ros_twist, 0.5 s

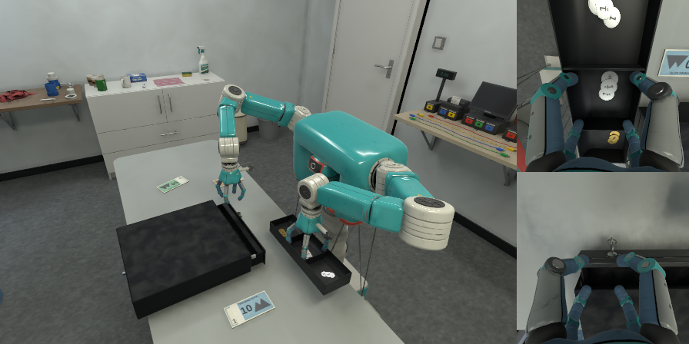R 454 -108 123, 0 1 -100, 67 74 1, 56, tips 0 -35 123, 34 0 123, 0 35 123, -35 0 123. L 335 245 136, -1 1 -100, 67 74 0, 97, tips 0 56 124, 53 0 125, 0 -54 125, -55 0 125. Base. Camera 780 798 824, -37 -77 -52, -90 43 2

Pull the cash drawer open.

right_twist: {linear: {x: -0.001, y: 0.000, z: 0.000}, angular: {x: 0.00, y: 0.00, z: 0.00}}
right_gripper: {position: 0.056}
right_thumb: {thumb_x: 0.000, thumb_y: 0.000, thumb_z: 0.000}
right_index: {index_x: 0.000, index_y: 0.000, index_z: 0.000}
right_middle: {middle_x: 0.000, middle_y: 0.000, middle_z: 0.000}
right_ring: {ring_x: 0.000, ring_y: 0.000, ring_z: 0.000}
left_twist: {linear: {x: 0.001, y: -0.001, z: -0.003}, angular: {x: -0.01, y: -0.01, z: 0.01}}
left_gripper: {position: 0.126}
left_thumb: {thumb_x: 0.000, thumb_y: 0.000, thumb_z: 0.000}
left_index: {index_x: 0.000, index_y: 0.000, index_z: 0.000}
left_middle: {middle_x: 0.000, middle_y: 0.000, middle_z: 0.000}
left_ring: {ring_x: 0.000, ring_y: 0.000, ring_z: 0.000}
cmd_vel: {linear: {x: 0.000, y: 0.000}, angular: {z: 0.000}}
